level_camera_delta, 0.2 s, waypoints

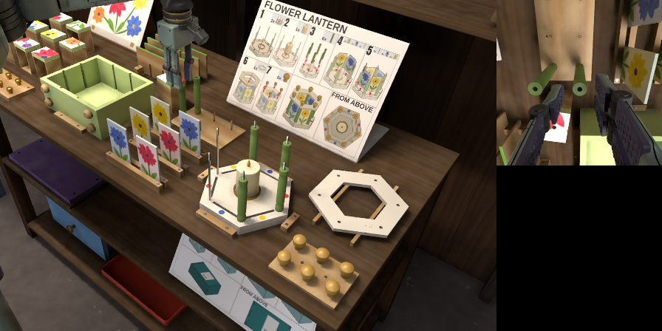R -142 560 1002, 0 100 0, -61 0 -79, 36. Camera 701, 3 64 77, 100 -4 0

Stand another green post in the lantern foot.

R500530500500500500500
